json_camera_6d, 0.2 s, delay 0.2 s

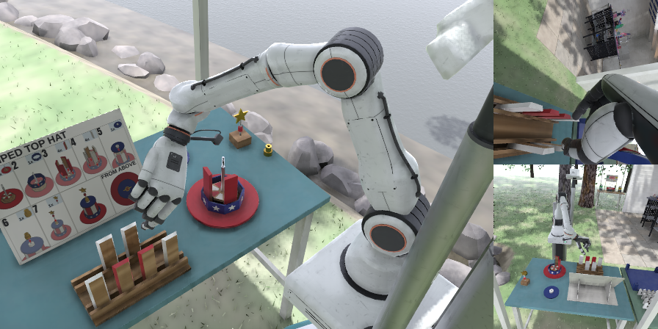R -243 119 1085, -59 66 47, 17 67 -73, 24, tips 21 35 177, 22 98 178, 9 62 105, -14 57 94, -30 55 84. Base. Camera 1857, 4 -73 -68
{"arm": {"position": [-0.243, 0.119, 1.085], "rotation": [0.792, 0.344, 0.504, 0.173, 0.666, -0.726], "gripper": 0.024, "thumb": [0.021, 0.035, 0.177], "index": [0.022, 0.098, 0.178], "middle": [0.009, 0.062, 0.105], "ring": [-0.014, 0.057, 0.094], "little": [-0.030, 0.055, 0.084]}, "base": [0.000, 0.000, 0.000]}

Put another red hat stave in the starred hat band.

{"arm": {"position": [-0.284, 0.180, 1.044], "rotation": [0.652, 0.185, 0.735, 0.523, 0.592, -0.613], "gripper": 0.024, "thumb": [0.021, 0.035, 0.177], "index": [0.021, 0.099, 0.178], "middle": [0.009, 0.062, 0.105], "ring": [-0.014, 0.057, 0.094], "little": [-0.031, 0.056, 0.084]}, "base": [0.000, 0.000, 0.000]}
